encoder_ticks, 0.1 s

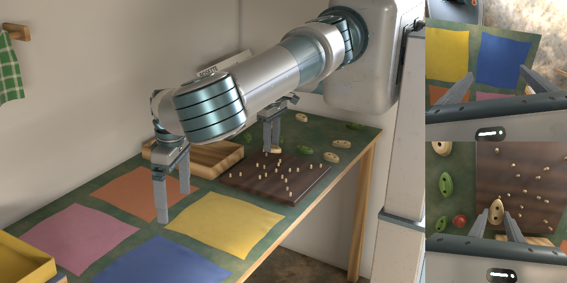R joints 23 36 -48 120 42 -105 62, 432 -203 76, 0 -1 -100, 7 100 -1, 42. L joints 73 93 -97 134 -106 72 -121, 337 473 222, 0 0 -100, -27 96 0, 128. Torso joints 883. Base. Camera -358 1290 890, 52 -74 -43, -82 -57 -2
2312,2456,1497,3412,2525,857,2748,42,2882,3102,945,3570,836,2872,672,128,883,0,0,2048

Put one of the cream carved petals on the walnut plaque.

2364,2394,1413,3381,2517,861,2787,32,2882,3102,945,3570,837,2872,671,128,883,0,0,2048
